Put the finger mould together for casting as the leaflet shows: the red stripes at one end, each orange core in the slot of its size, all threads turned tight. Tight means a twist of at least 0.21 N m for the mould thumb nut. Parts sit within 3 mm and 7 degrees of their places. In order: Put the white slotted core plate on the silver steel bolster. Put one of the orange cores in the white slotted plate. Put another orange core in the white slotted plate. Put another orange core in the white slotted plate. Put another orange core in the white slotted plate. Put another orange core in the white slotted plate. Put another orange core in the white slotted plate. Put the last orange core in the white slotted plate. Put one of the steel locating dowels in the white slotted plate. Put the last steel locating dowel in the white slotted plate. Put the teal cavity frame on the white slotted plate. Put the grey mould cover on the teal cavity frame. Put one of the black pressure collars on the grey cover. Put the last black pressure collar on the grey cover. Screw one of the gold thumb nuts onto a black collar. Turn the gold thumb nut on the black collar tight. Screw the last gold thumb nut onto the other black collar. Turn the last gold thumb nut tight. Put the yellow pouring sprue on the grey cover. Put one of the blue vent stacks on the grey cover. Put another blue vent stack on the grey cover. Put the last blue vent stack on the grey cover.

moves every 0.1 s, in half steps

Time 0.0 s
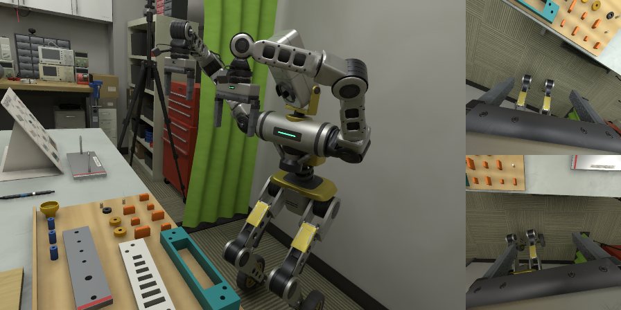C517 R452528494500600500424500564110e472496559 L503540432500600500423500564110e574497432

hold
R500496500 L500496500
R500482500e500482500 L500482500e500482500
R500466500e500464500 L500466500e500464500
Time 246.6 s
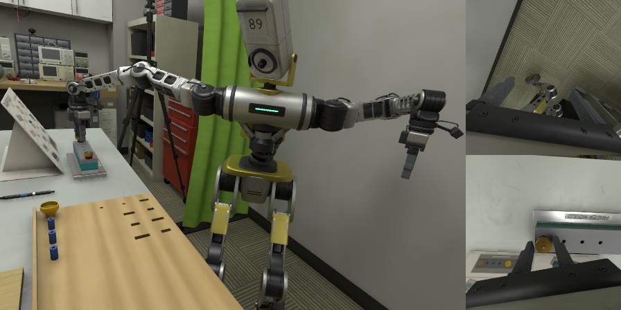C517 R341589531500600500583500445038e411514528 L639560445500600500441500419110e652518515

R500500500500388500500e504514513
R500500500500388500500
R500500500500388500500
R500500500500388500500
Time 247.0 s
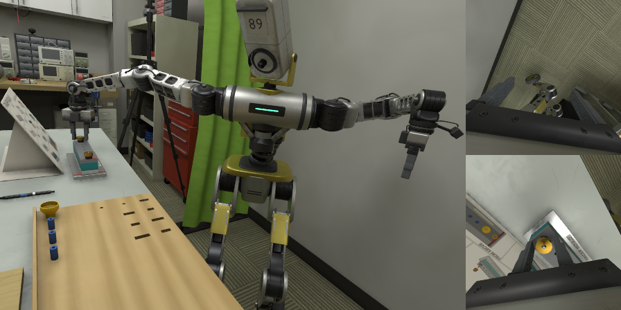C517 R341589531500600500597500524038e411517530 L639560445500600500441500419110e652518515

R500500500500388500500
R500500500500388500500
R500500500500390500500
R500500500500410500500
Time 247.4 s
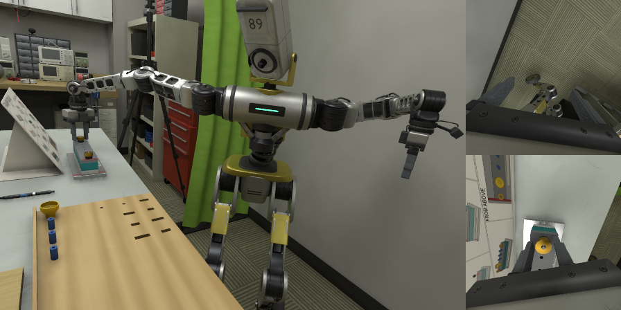C517 R341589531500600500549500587038e412518531 L639560445500600500441500419110e652518515

R500500500502438499500
R500500500502468499500
hold
hold
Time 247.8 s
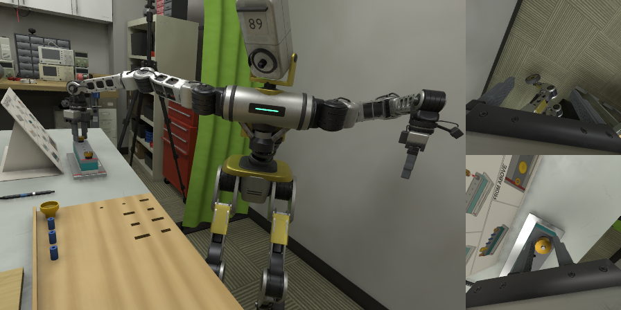C517 R341589532500600501522499598038e412519531 L639560445500600500441500419110e652518515

R500500500500500500479
hold
R500500500
hold
R500500500500504500500
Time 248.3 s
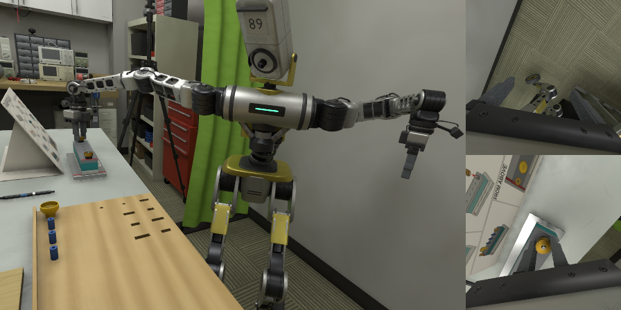C517 R341589531500600501522499598027e412519531 L639560445500600500441500419110e652518515

R500500500500538500500
R500500500500580500500
R500502500500606500500
R500502500500612500500
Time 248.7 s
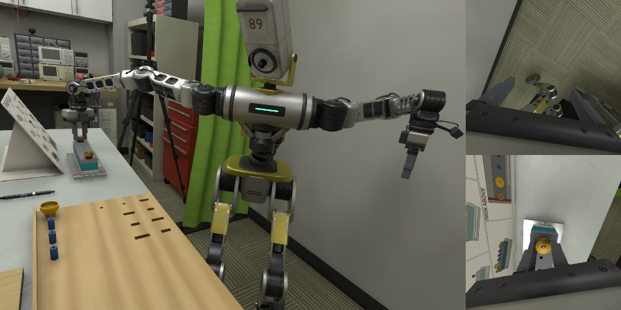C517 R341589531500600501565499576027e411518530 L639560445500600500441500419110e652518515

R500502500500612500500
R499502498500612500500e501496498
R499502498500614500500
R499502498500614500500
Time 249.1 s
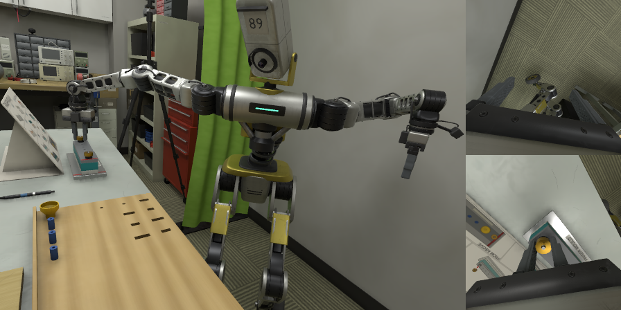C517 R342589532501600500600499503027e411516529 L639560445500600500441500419110e652518515

R499502498500612500500
R498502499500612500500
R498502499500612500500
R498502499500612500500
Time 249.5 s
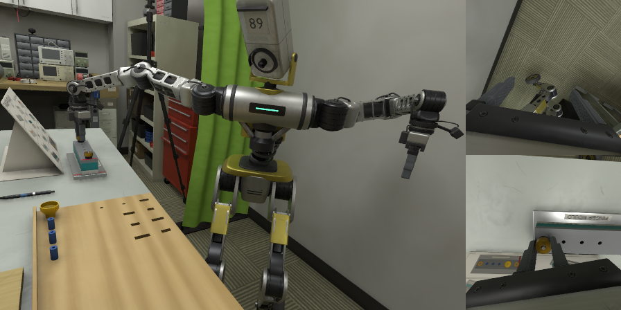C517 R342589531501600500570499429027e411514528 L639560445500600500441500419110e652518515

R498502499500614500500
R498502499500614500500
R498502499500612500500
R496502499500612500500
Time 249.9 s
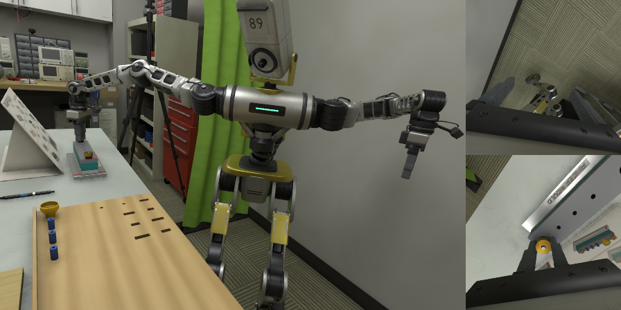C517 R342589531500600499495499400027e410512525 L639560445500600500441500419110e652518515

R496502501500614500500
R496502501500612500500
R496502501500592500500e500498494
R496502501502570501500
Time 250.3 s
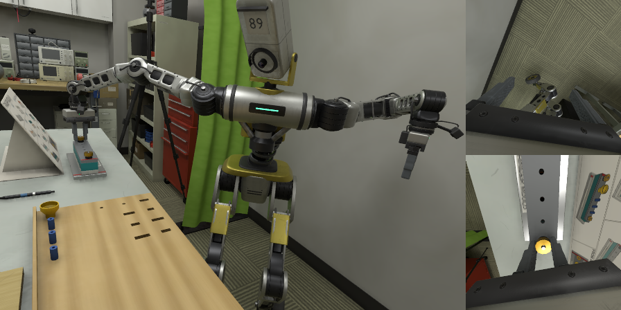C517 R342589531500600499427500431027e409511523 L639560445500600500441500419110e652518515

R496502501502556501500
R496500501500554500500
R496500501500554500500
R499500502500552500500
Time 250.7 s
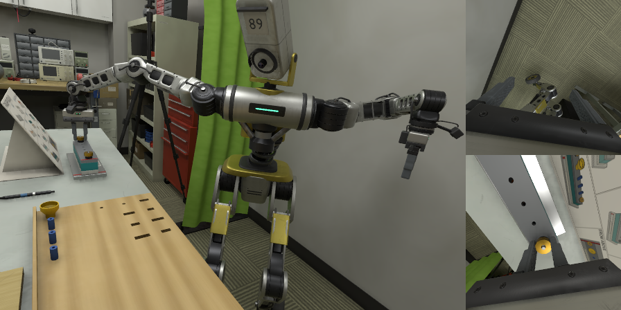C517 R342589531500600500406500465027e409510522 L639560445500600500441500419110e652518515

R499500502501538502500
hold
hold
hold
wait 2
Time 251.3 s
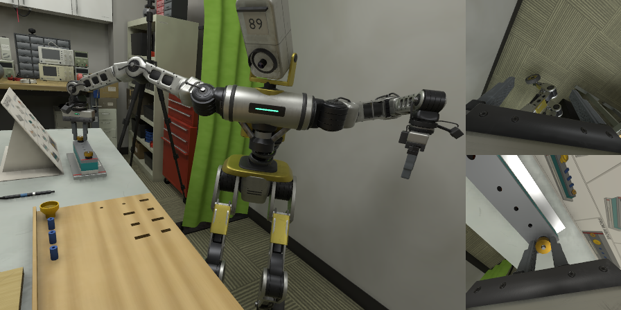C517 R342589531500600500402500480027e409509521 L639560445500600500441500419110e652518515

hold
hold
hold
R500500500500500500500
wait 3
R500500500500500500512
hold
hold
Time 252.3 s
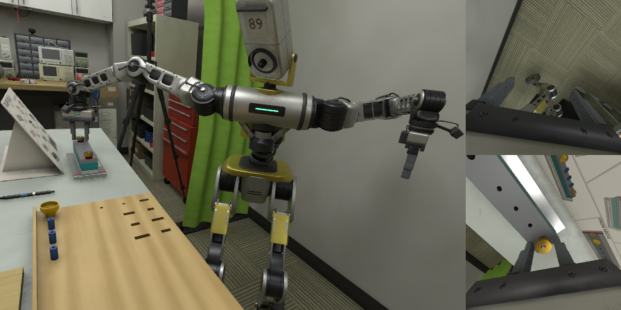C517 R342589531500600500402500480039e409509521 L639560445500600500441500419110e652518515

hold
R500496500
R499480498500502500500
R504464491500498500500
R516460460500486500500
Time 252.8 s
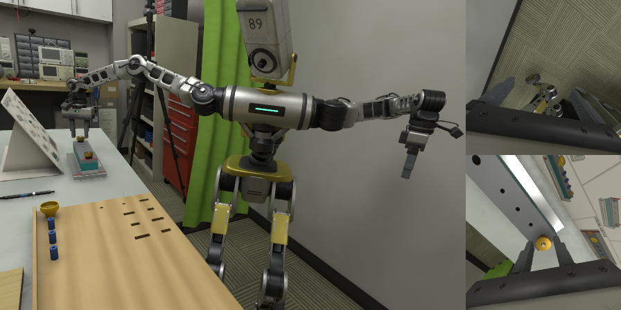C517 R342585530500600500402500480039e410507521 L639560445500600500441500419110e652518515

R528468425500476500519
R536482402500468500500
R538496395500464500500
R540506395500464500500
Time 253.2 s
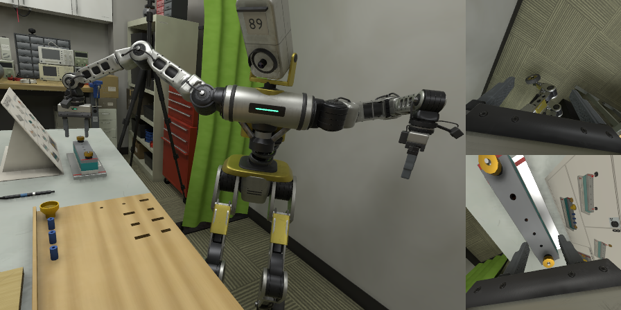C517 R349581512499600500409500459058e413494518 L639560445500600500441500419110e652518515

R540510395500464500500
R540510395498464499500e501486483
R540510395498464499500e497494482
R540512395500464500500e495496474
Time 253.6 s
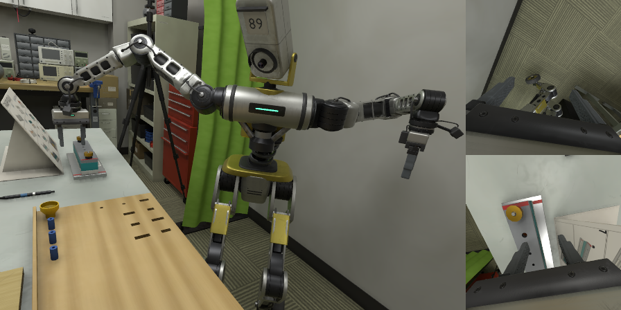C517 R357583489499600500423499436058e414490514 L639560445500600500441500419110e652518515

R542512394500464500500
R540510393499464498500
R540510395499466498500
R540510395498466501500
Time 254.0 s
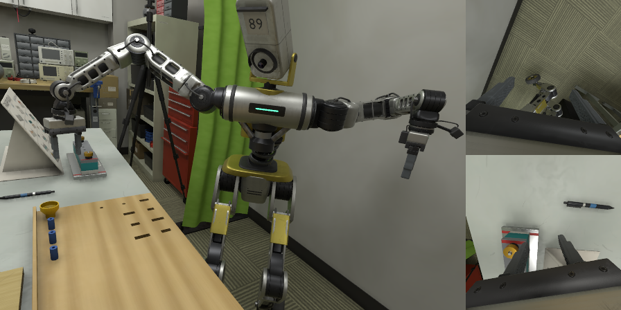C517 R366585467500600501442500418058e411491506 L639560445500600500441500419110e652518515

R540510395498464501500
R540510395500464500500
R540512395500464500500
R539510397498464499500
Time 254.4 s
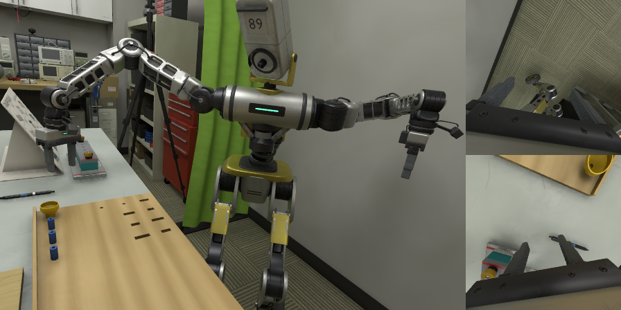C517 R374587444500600501466500406058e407497497 L639560445500600500441500419110e652518515

R538508400498466499500
R535508405498468501500
R532508410498470501500
R533508411498472501500
